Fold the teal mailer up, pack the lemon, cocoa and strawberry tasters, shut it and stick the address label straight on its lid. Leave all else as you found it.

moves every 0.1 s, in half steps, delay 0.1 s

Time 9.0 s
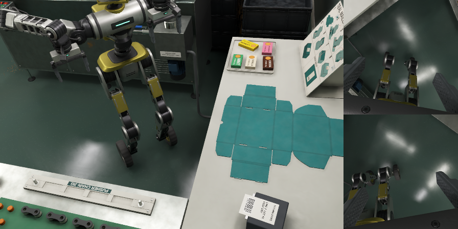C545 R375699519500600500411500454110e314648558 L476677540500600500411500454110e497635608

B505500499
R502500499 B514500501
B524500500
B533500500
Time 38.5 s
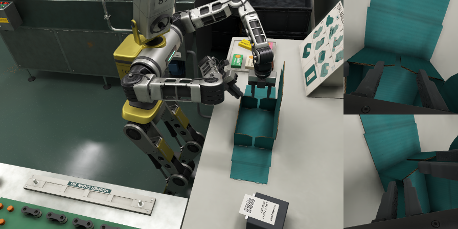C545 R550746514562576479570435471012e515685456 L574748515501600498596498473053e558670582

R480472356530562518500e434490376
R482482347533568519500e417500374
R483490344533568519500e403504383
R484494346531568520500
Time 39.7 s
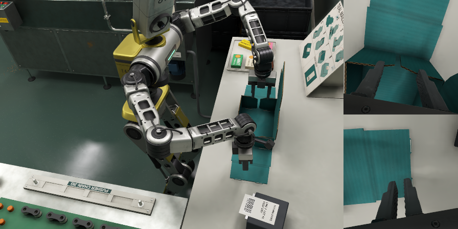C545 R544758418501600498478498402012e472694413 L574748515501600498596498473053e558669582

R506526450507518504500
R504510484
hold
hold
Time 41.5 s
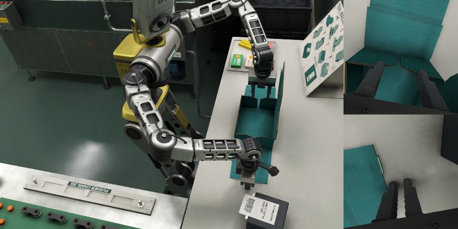C545 R544767415500600499473499404012e474698414 L574748515501600498596498473053e558669581

R507504517
R505500511
R505492511504500501500
R506482513514500498500
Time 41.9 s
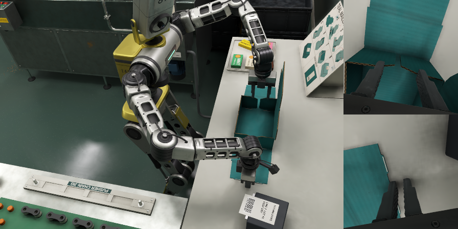C545 R545767416500600499473499404011e474698414 L574748515501600499596498473053e558669581

R509476516523500493500
R511472522533498490500
R512468528538498489500
R513472531540498488500 L499528504503500503500
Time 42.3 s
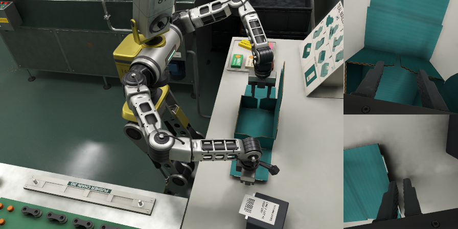C545 R545760418506598519473520406011e471698413 L574748515501600499596498473053e558669581

R513482531537498491500
R510492526524498495500
R508500519510500497500
hold
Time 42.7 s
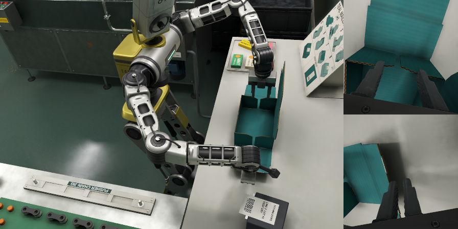C545 R547757422510593535475536410012e470700413 L574748515501600499596499473053e558669581

hold
hold
R502502499500500500500
hold
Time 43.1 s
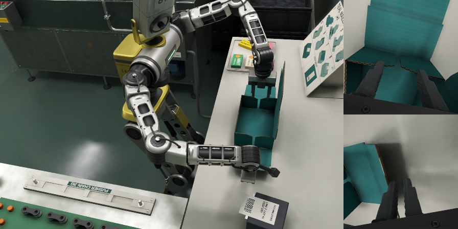C545 R547757422510593535475536410012e470700412 L574748515501600499596499473053e558669581

hold
hold
R503502503501500502540
R503502503501500502540
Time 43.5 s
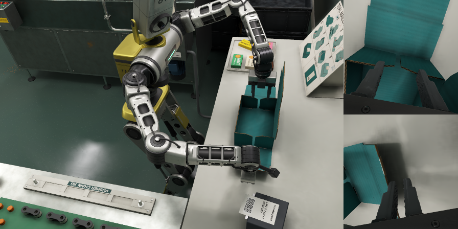C545 R546757421510593535474536410032e470700412 L574748515501600499596499473053e558669581

R503502503500500500528
hold
R503502503
R508498519
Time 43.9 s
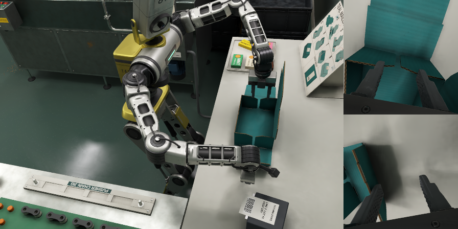C545 R546757422510593535474536410060e470700412 L574748515501600499596499473053e558669581

R513494536498498501500
R514492542490498503500
R514492540483500505500
R513486538479500506500
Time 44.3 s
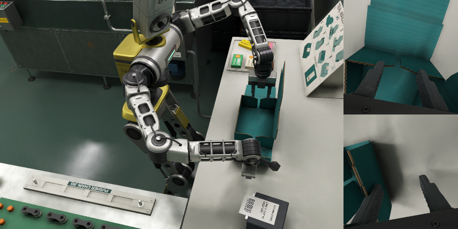C545 R548755428509595530475532409060e472698413 L574748515501600499596499473053e558669581

R513478536475500507500
R513470536478500509500
R514466540479500508500
R516468545485500505500
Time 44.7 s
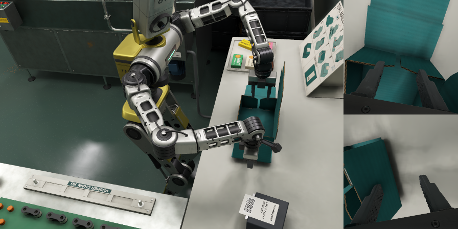C545 R550750436504599514473515405060e479694416 L574748515501600499596499473053e558669581

R517472551490500503500e532478516
R518480555498500501500
R520488559504500499500
R521498563510500499500
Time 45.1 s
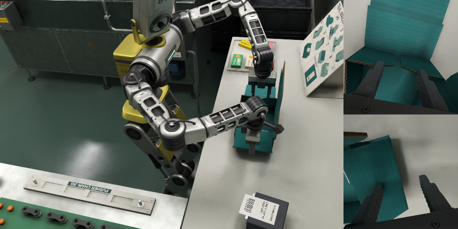C545 R554744448503600508473509404060e485691419 L574748515501600499596499473053e558669581

R521508565514500498500
R521518563513500496500
R519526557512500497500
R516532541501500498500
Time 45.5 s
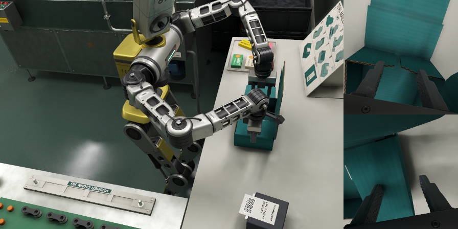C545 R558746463505598518473519405060e490695422 L574748515501600499596499473053e558669581

R512534519490500495500
R512538505482500489500e508500506
R515540495479502485500
R519540486475502480500
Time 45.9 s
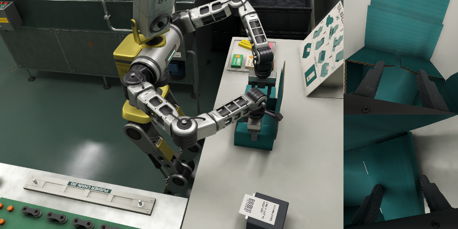C545 R560754465513599507474510404060e492695424 L574748515501600499596499473053e558669581

R515542475472502477500
R517542466477504473500
R520540463487502470500
R515528475494500479500
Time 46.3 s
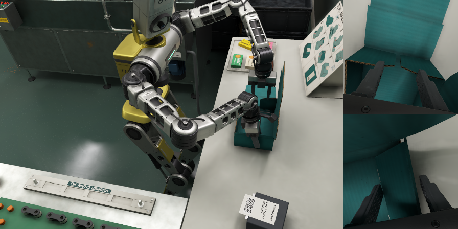C545 R563761460529595492473500404060e489699422 L574748515501600499596499473053e558669581

hold
R503504497
hold
R501504498500500500460
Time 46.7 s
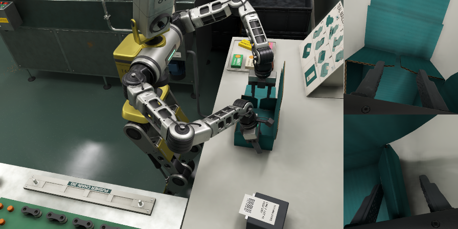C545 R564763458536593491473500404059e488699421 L574748515501600499596499473053e558669581

R501504498500500500460
R503504495498502501460
R502502491498502501480
R504502499
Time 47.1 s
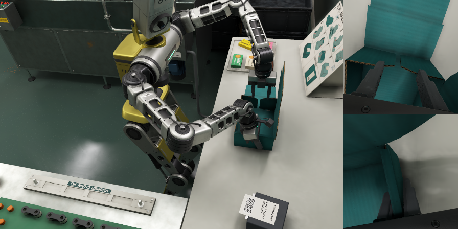C545 R564763458535593490473500404009e488699421 L574748515501600499596499473053e558669581

hold
hold
hold
hold
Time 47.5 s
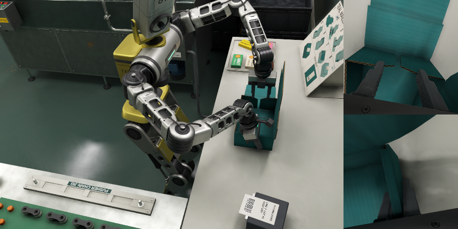C545 R564763458535593490473500404009e488699421 L574748515501600499596499473053e558669581

R504506499499500498509
R503512497
R503518495500500500500
R502524493500500500509
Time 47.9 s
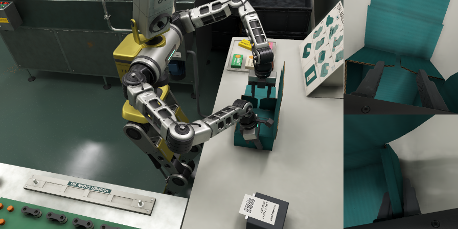C545 R564764458536593490473500404010e488700421 L574748515501600499596498473053e558669581

R502528493
R500532492
R499536490
R499540490
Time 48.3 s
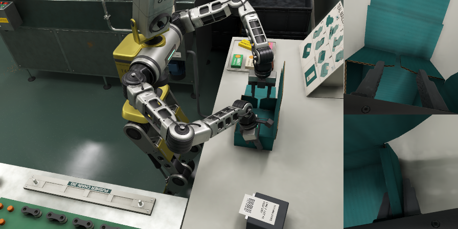C545 R564765458536593490473500404010e488700421 L574748515501600498596498473053e558669581

hold
hold
R503518495500500500505e500500500 L496504507503500503507
R504504499e499492498 L494482514503504503500
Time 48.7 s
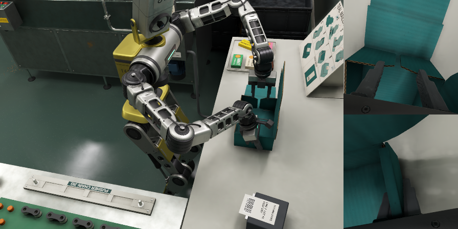C545 R564765458535593490473500404010e488700421 L573748516500600500596500473060e558669582

R502500499 L495470531502524501500
R496500501 L496466551500546500500
R490500503 L494480571500562500500
R487502504 L492494579500572500500
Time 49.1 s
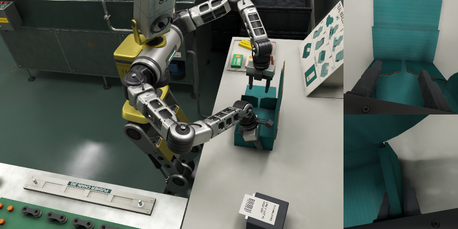C545 R564765458536593490473500404009e487699421 L572742526500600500584500445060e557667593

R480502504 L490500580500576500500e488506581
R476500505 L490500580500578500500e483506578
R476500505 L498504578502578499500e480510575
R481502506 L508506577502576499500e479518569
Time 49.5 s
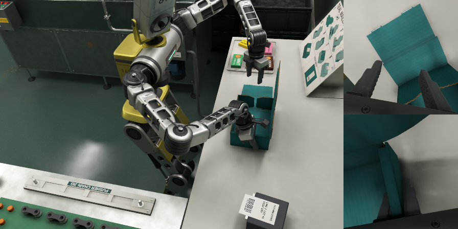C545 R559765459536593490473500404009e485699419 L571743545501600500533500406060e553669611

R486502502 L518508574501576502500e478520565
R490502503500500500505 L525508570501576502500
R494506502 L528508560502568499500
R498512501 L525506549502554499500
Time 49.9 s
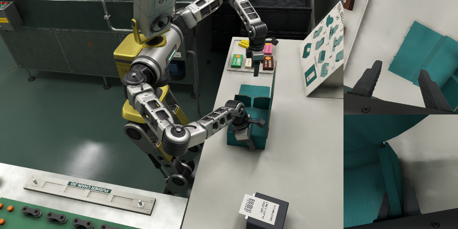C545 R557765460535593490473500404009e484699419 L576744560500600500481500402060e549673624

R500512500 L516502526500530500500
L507502508500510500500
hold
hold
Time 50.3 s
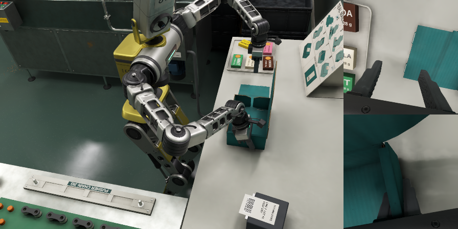C545 R557765460535593490473500404009e484699419 L578744562500600500473500404060e547674626

L499500498500500500495
hold
L502500499500500500495
hold
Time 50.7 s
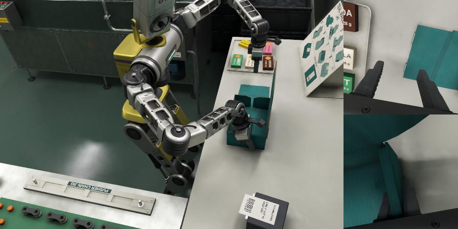C545 R557765460535593490473500404009e484699419 L578744562500600500473500404050e547674626

L500500500500500500495
hold
L501502498500500500495
hold
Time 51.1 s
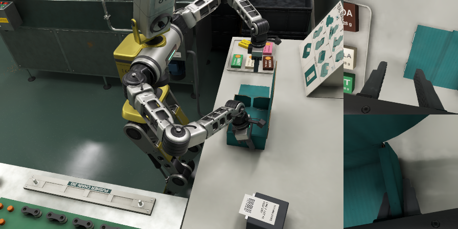C545 R557765460535593490473500404009e484699419 L578744562500600500473500404040e547674626

L500500500500500500495
L500500500
L502500499500500500495
hold
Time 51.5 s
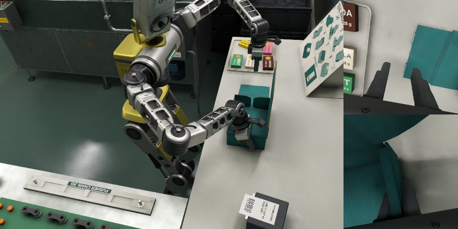C545 R557765460535593490473500404009e484699419 L578744562500600499473500404030e547674626

L500502500500500500495
hold
L500500500500500500495
L502500499
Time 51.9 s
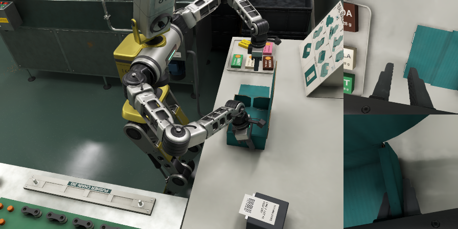C545 R557765460535593490473500404009e484699419 L577744562500600499473500404020e547675626

L502500499500500500495
hold
L500504500502500501497
L500514500
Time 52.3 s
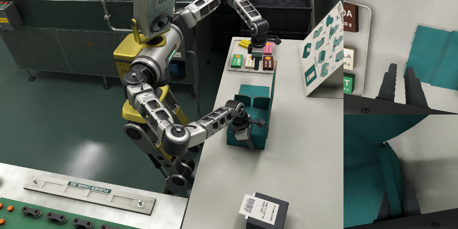C545 R557765460535593490473500404009e484699419 L578744562500600500473500404012e548675626

L501530498500500500500
L501554498
L501574498e511518488
L501578498
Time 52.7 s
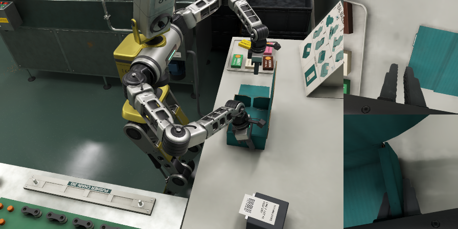C545 R557765460535593490473500404009e484699419 L578757562500600500473500404012e549678624

L503570497
L502552499
L500532500
L498514494
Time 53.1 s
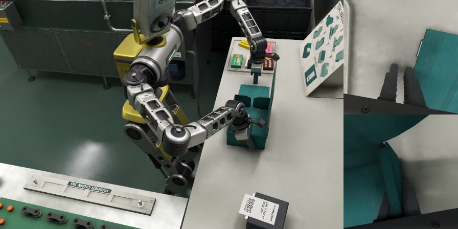C545 R557765460535593490473500404009e484699419 L578767562500600500473500404012e552682622

L499504488
L497500484
L498500486
L497496488
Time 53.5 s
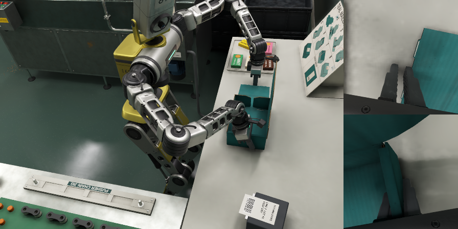C545 R557765460535593490473500404009e484699419 L577767560500600501473501404011e552682620

L496490487496500501500
L497480484487500504500
L497472484477502507500
L496468478467502508500
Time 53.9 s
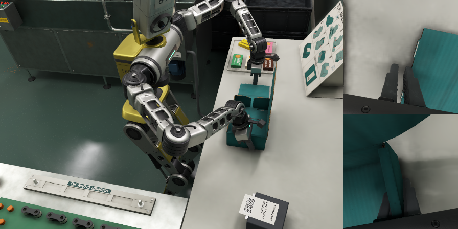C545 R557765459535593490473500404009e484699419 L577763559497600491473490404010e551682623

L495466475461500509500
L493470469460500512500
L490480467464500511500
L493492475477500507500
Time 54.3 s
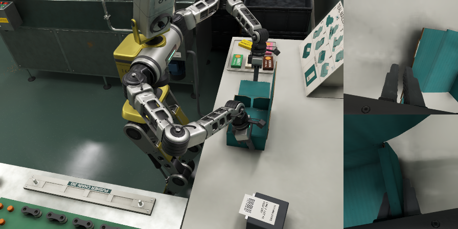C545 R557765459535593490472500404009e484699419 L576757555491594468475467409011e545685632

L495500485
L500500494
hold
L501502496498500501540
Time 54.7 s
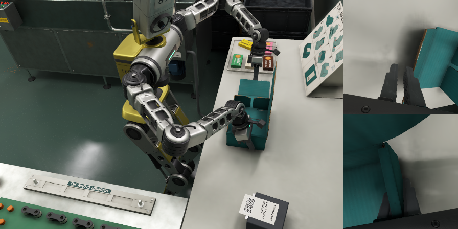C545 R557765459535593490473500404009e484699419 L575757554490593465475463410011e545686632

L501502496498500501540
L501500496500500500540
L499500498500500500513
hold
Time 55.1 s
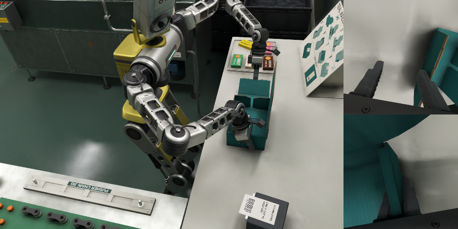C545 R557765459535593490473500404009e484699419 L576757553490593464475463411060e545686632

hold
L499500496
L497496482502500499500
L493492469506502498500e517480474
L491490463512500497500e524474462
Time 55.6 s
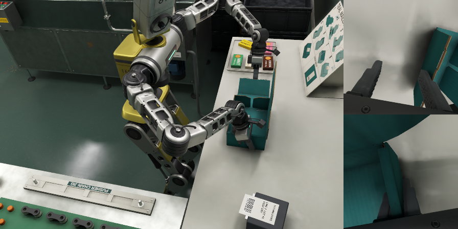C545 R557765459535593490473500404009e484699419 L575756551490593465475464410060e547684630

L491490463517500495500
L491484463523500493500
L491474463525500495500
L491466461524500495500
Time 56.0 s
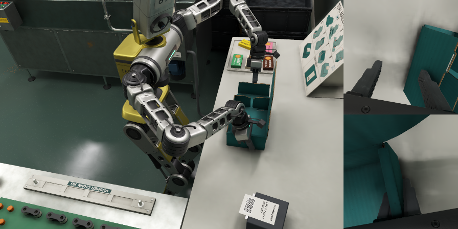C545 R557765459535593490473500404009e484699419 L572752543495598481473480406060e552678618

L490464459521500494500
L488468453515500495500
L487474448
L485482444
